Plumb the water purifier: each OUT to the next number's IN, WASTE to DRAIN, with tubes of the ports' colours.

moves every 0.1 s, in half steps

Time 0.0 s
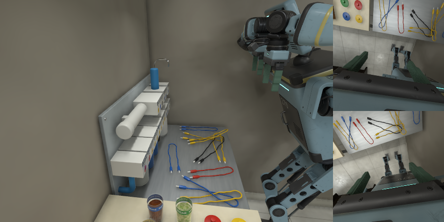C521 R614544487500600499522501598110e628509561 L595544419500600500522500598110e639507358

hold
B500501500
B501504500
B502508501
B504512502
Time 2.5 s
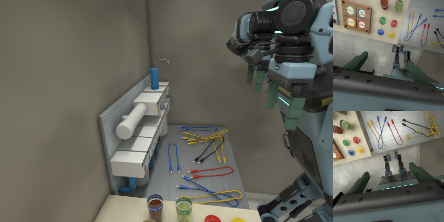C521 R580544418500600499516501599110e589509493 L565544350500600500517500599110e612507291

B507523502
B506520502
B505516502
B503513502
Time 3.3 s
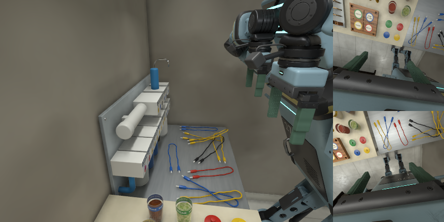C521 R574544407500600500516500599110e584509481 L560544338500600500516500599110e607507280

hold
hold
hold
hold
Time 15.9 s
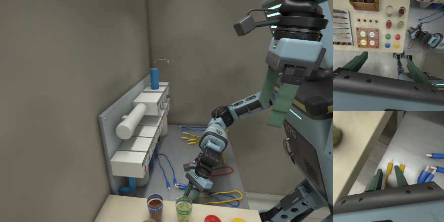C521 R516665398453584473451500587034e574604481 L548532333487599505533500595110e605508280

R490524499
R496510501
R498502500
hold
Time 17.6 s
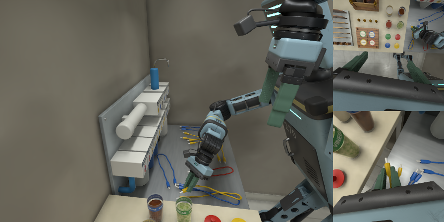C521 R516644399452584473451500587014e570594485 L548532333487599505533500595110e605508280

R493414503499504504500e487460508
R491416507497506504500e489462508
R491414509497508504500e489460508
R489414508497508506500e489460504
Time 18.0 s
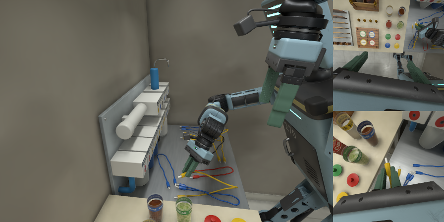C521 R514625400449582474455500589014e568585487 L548532333487599505533500595110e605508280

R489414506497508506500e492460503
R489412508497508508500e492458503
R489414508497508508500e492458501
R489414508497510506500e492456499
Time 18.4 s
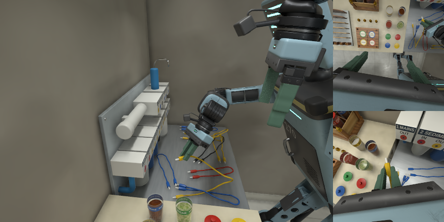C521 R512606402443578476461500592014e566577488 L548532333487599505533500595110e605508280

R489410508497510506500
R486408510499512508500
R486400512499518508500
R486390512499524508500e493434479
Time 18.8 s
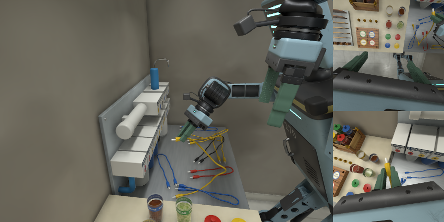C521 R509586404437575480470500595014e564566486 L548532333487599505533500595110e605508280

R484384514499530510500e494424471
R484376516499534510500e497424465
R483374518499536510500e502422462
R483372518500536512500e507414454
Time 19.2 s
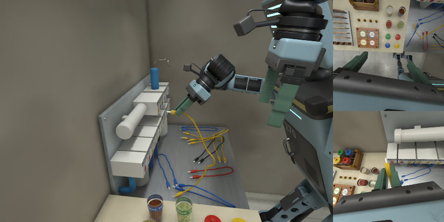C521 R506559407429570496494500600014e564549479 L548532333487599505533500595110e605508280

R485378518500534512500e511418453
R490404515501528508500
R495438509501518506500
R497470504
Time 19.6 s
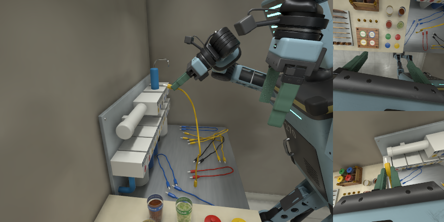C521 R504538410425566511515500599014e566536470 L548532333487599505533500595110e605508280

R498490502500502500500
hold
R500500500500500500500
hold
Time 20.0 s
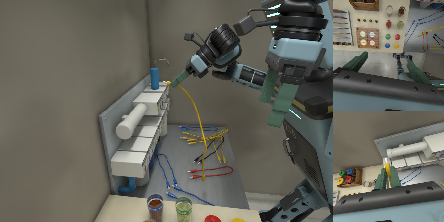C521 R504537410425566512516500599014e566535470 L548532333487599505533500595110e605508280

hold
hold
hold
hold
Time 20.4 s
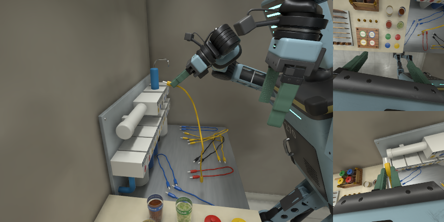C521 R504537410425565512516500599014e566535470 L548532333487599505533500595110e605508280

hold
hold
hold
hold
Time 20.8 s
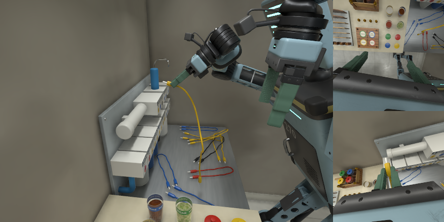C521 R504537410425565512516500599014e566535470 L548532333487599505533500595110e605508280

hold
hold
hold
hold
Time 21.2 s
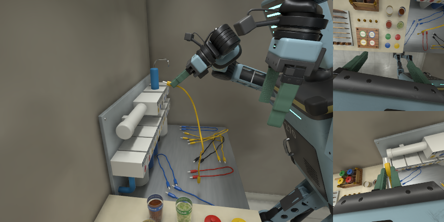C521 R504537410425565512516500599014e566535470 L548532333487599505533500595110e605508280

hold
hold
hold
hold
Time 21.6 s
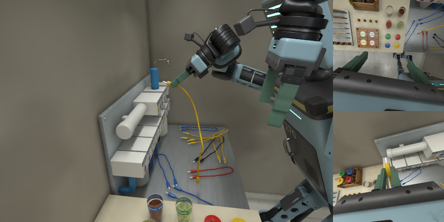C521 R504537410425565512516500599014e566535470 L548532333487599505533500595110e605508280

hold
hold
hold
hold
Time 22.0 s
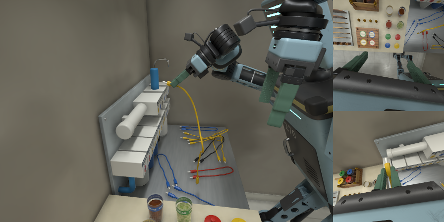C521 R504537410425565512516500599014e566535470 L548532333487599505533500595110e605508280

hold
hold
hold
hold
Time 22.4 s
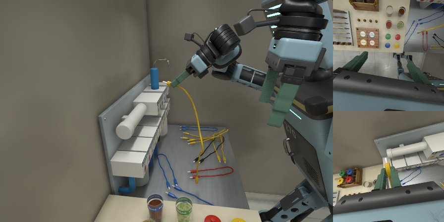C521 R504537410425565512516500599014e566535470 L548532333487599505533500595110e605508280

hold
hold
hold
hold
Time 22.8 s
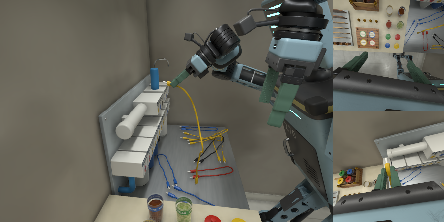C521 R504537410425565512516500599014e566535470 L548532333487599505533500595110e605508280

hold
hold
R499502524500500498500
R496504554499500496500
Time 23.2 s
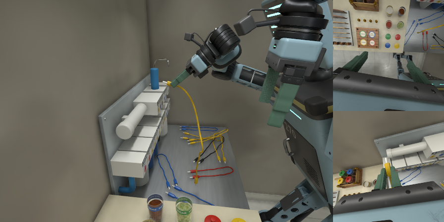C521 R504537412426566512516500599014e566535471 L548532333487599505533500595110e605508280

R495506586497500492500
R496508609498500488500e512512583
R495508618500500488500e519512590
R495506618499502490500
